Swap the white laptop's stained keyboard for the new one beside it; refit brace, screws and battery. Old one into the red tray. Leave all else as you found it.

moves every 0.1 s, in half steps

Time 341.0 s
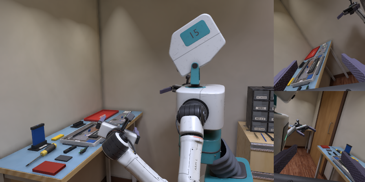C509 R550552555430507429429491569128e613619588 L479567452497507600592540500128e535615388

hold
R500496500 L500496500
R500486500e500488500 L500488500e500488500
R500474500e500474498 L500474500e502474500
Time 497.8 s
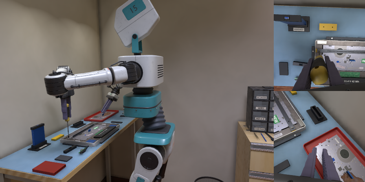C509 R429600635447579468449500586017e537532670 L398579523500600500515500599033e416522451

L500498500500388500500
L500500500500396500500
L500508500500434500500
L500512500500486500500
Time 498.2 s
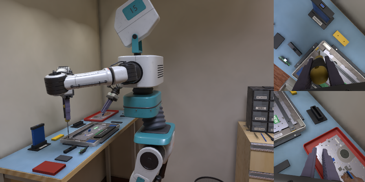C509 R429600635447579468449500586017e537532670 L398579523500600500447500585033e416522451

L500510500500546500500
L500504500500592500500
L500504500500610500500
L500504500500616500500
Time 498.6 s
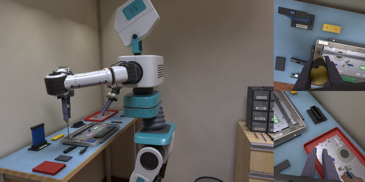C509 R429600635447579468449500586017e537532670 L398580523500600500500500600033e416522451

L500504500500616500500
L500504500500616500500
L500504500500616500500
L500504500500616500500
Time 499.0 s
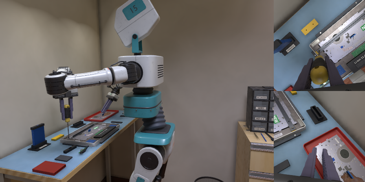C509 R429600635447579468449500586017e537532670 L398580523500600500584500555033e416522451

L500504500500616500500
L500504500500616500500e500492498
L500504500500618500500
L500504500500618500500
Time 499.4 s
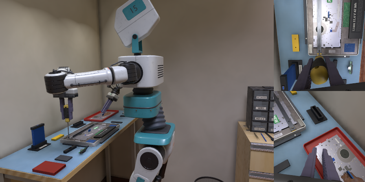C509 R429600635447579468449500586017e537532670 L398580523500600500595500470033e416521451

L500504500500616500500
L500504500500616500500
L500504498500616500500
L500504498500616500500
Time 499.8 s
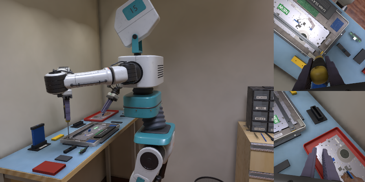C509 R429600635447579468449500586017e537532670 L398580523500600500538500408033e416520451

L500504500500616500500
L500504500500616500500
L500504500500616500500e500490498
L500504500500616500500
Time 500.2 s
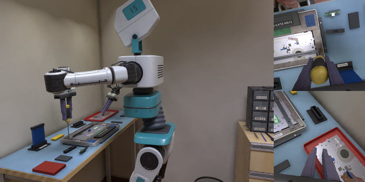C509 R429600635447579468449500586017e537532670 L398580523500600500453500412033e416519450

L500504500500616500500
L500504500500608500500
L500504500500568500500
L500504500500526500500
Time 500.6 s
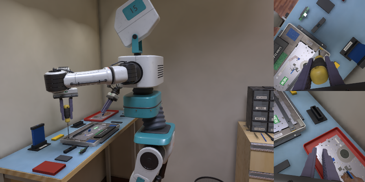C509 R429600635447579468449500586017e537532670 L398580523500600500411500454033e416519450

hold
hold
L500496500
L500490500500492500500
L500490500500452500500
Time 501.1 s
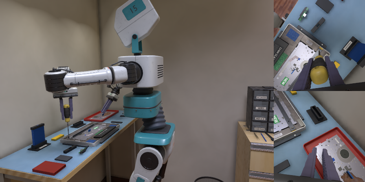C509 R429600635447579468449500586017e537532670 L398579523500600500411500454033e416519450

L502496500500410500500
L502500500500390500500
L500500500500386500500
L500498502500388500500
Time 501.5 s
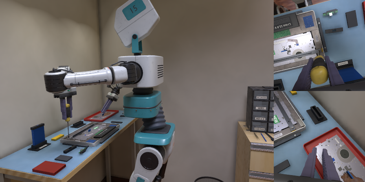C509 R429600635447579468449500586017e537532670 L398579523500600500468500405033e416519450

L500498502500388500500e500494498
L500500500500386500500
L498500500502386500500
L500500500502388500500
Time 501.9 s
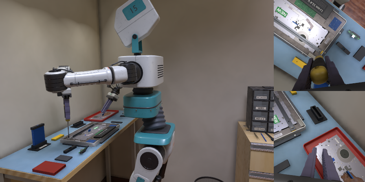C509 R429600635447579468449500586017e537532670 L398579523500600500552500415033e416519451

L500500500500388500500
L500500500500386500500
L500500500500386500500
L500498500500388500500
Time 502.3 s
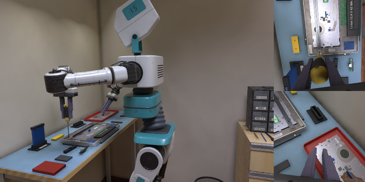C509 R429600635447579468449500586017e537532670 L398579523500600500599500484033e416520451

L500500500500388500500
L500500500500386500500e500496500
L500500500500386500500
L498500500500386500500
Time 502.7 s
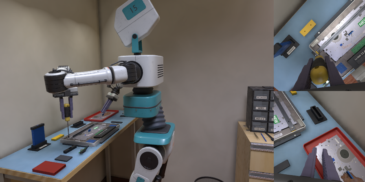C509 R429600635447579468449500586017e537532670 L398579523500600500582500557033e416520451

L500500500500386500500
L500498500500388500500
L500498500500388500500
L500500500500386500500
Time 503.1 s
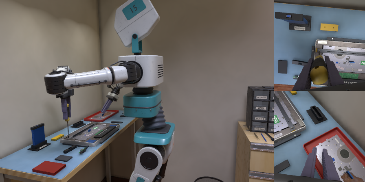C509 R429600635447579468449500586017e537532670 L398579523500600500499500600033e416521451

L500502500500394500500e500494498
L500508500500436500500
L500510500500486500500
L500510500500544500500
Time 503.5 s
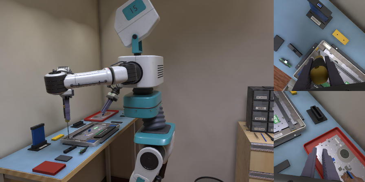C509 R429600635447579468449500586017e537532670 L398580523500600500452500588033e416521451

L500504500500590500500
L500504500500610500500
L500504500500614500500
L500504500500616500500
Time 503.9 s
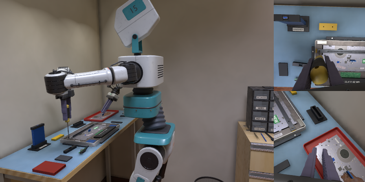C509 R429600635447579468449500586017e537532670 L398580523500600500526500597033e416521451

L500504500500616500500
L500504500500614500500
L500504500500614500500
L500504500500616500500
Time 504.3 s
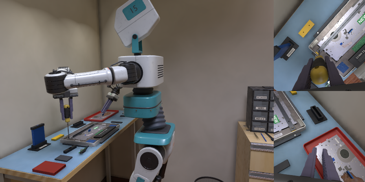C509 R429600635447579468449500586017e537532670 L398580523500600500591500542033e416521451

L500504500500616500500
L500504498500614500500e502492494
L500504498500614500500
L500504500500614500500
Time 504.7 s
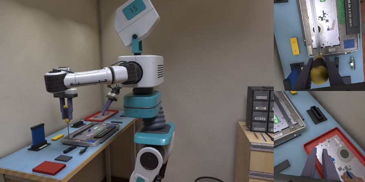C509 R429600635447579468449500586017e537532670 L398580523500600500591500458033e416520450

L500504500500616500500
L500504500500616500500
L500504500500614500500
L500504500500614500500
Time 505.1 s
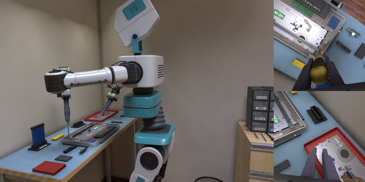C509 R429600635447579468449500586017e537532670 L398580523500600500537500407033e416520451

L500504500500616500500
L500504498500616500500
L500504498500614500500e500494500
L500504500500614500500
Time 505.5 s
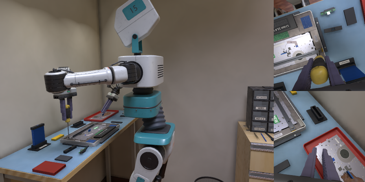C509 R429600635447579468449500586017e537532670 L398580523500600500443500418033e416519450

L500504500500608500500
L500504500500568500500
hold
hold
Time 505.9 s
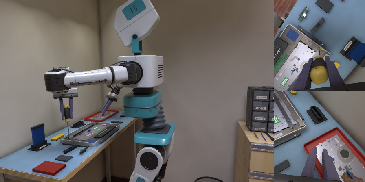C509 R429600635447579468449500586017e537532670 L398580523500600500410500456033e416519450

hold
L500496500
L500490500500494500500
L500490500500452500500
L500496500500408500500
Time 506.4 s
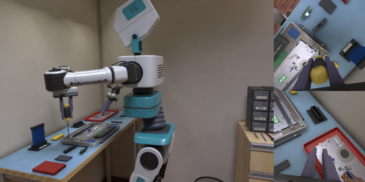C509 R429600635447579468449500586017e537532670 L398579523500600500418500442033e416518450

L500500500500390500500
L500500500500388500500e500498500
L500500500500388500500
L500498502502388500500
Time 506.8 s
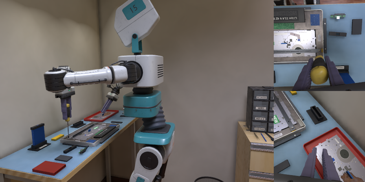C509 R429600635447579468449500586017e537532670 L398579523500600500489500401033e416518451

L500500502502386500500
L500500500500386500500
L500500500500388500500e500494498
L500498500500388500500
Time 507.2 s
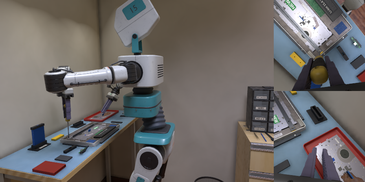C509 R429600635447579468449500586017e537532670 L398579523500600500569500428033e416519451

L500498500500386500500
L500500500502386500500
L500500500502388500500
L500500500500388500500
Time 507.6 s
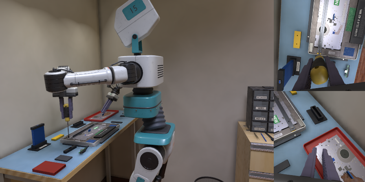C509 R429600635447579468449500586017e537532670 L398579523500600500600500506033e416519450

L500500500500386500500
L500500500500386500500
L498498500500386500500e498496504
L498498500500386500500
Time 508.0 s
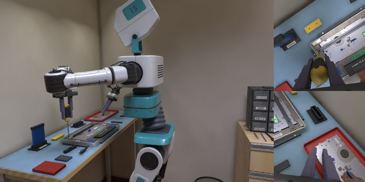C509 R429600635447579468449500586017e537532670 L398579523500600500560500580033e416520451

L500500500500388500500
L502500500500388500500
L500500500500386500500
R500500500 L500500500500394500500
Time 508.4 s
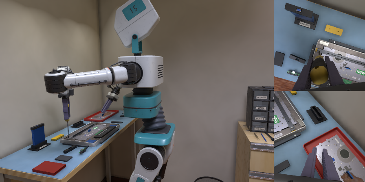C509 R429600635447579468449500586017e537532670 L398579523500600500477500597033e416520451

L500508500500436500500
L500512500500486500500
L500510500500544500500
L500504500500590500500e500494500
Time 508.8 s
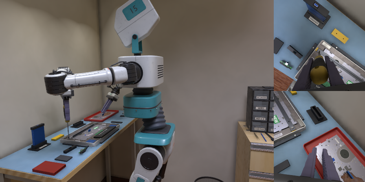C509 R429600635447579468449500586017e537532670 L398580523500600500464500593033e416521451

L500504500500610500500
L500504500500614500500
L500504500500616500500
L500504500500616500500
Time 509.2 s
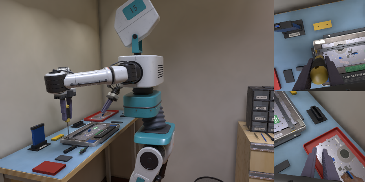C509 R429600635447579468449500586017e537532670 L398580523500600500547500588033e416520451

L500504500500614500500
L500504500500614500500
L500504500500614500500e500490498
L500504500500614500500
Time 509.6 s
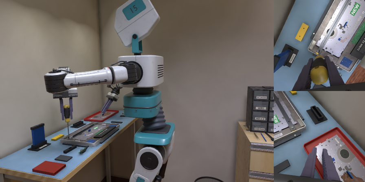C509 R429600635447579468449500586017e537532670 L398580523500600500598500521033e416519451

L500504498500614500500
L500504498500616500500
L500504500500616500500
L500504500500614500500
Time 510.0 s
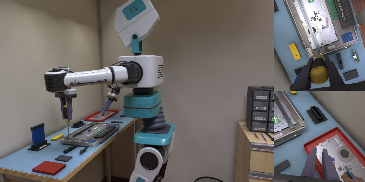C509 R429600635447579468449500586017e537532670 L398580523500600500579500439033e416519450

L500504500500614500500
L500504500500614500500
L500504500500614500500
L500504500500614500500
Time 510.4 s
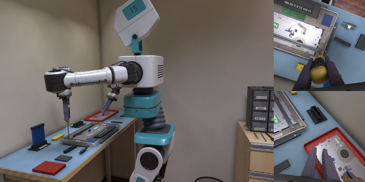C509 R429600635447579468449500586017e537532670 L398580523500600500505500400033e416519450

L500504500500614500500e500496500
L500504500500616500500
L500504498500616500500
L500504500500606500500
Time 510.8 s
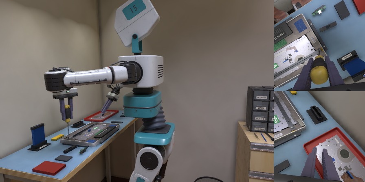C509 R429600635447579468449500586017e537532670 L398580523500600500426500432033e416519450

L500504500500566500500
hold
L500504500500504500500
hold
